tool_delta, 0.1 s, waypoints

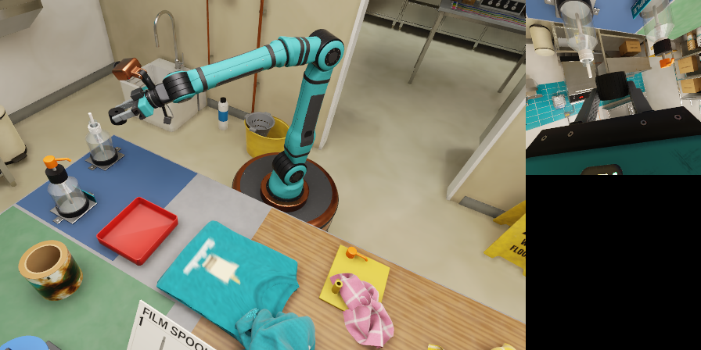R -413 654 879, -89 43 -14, 15 0 -99, 49. Base. Camera 917, 7 71 70, 100 -9 0

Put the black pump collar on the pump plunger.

R463460554499500499490 B500500500
